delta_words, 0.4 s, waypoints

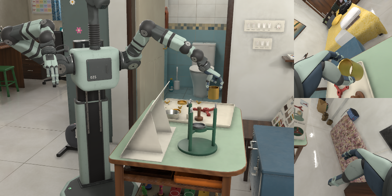R -409 336 1393, 1 100 -1, 32 -1 -95, 74, tips 13 -4 105, 20 83 105, 5 83 105, -8 34 55. L 355 448 1665, 0 100 0, -99 0 -15, 51, tips 13 -7 104, 20 -70 105, 5 -71 105, -8 -36 47. Base. Camera 678, 0 29 96, 100 0 0

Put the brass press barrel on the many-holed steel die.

R right 0 tipaway 0 L left 69 up 10 near 138 cw 10 close 15t501479497i499511499m500510498r500500500 B500500500
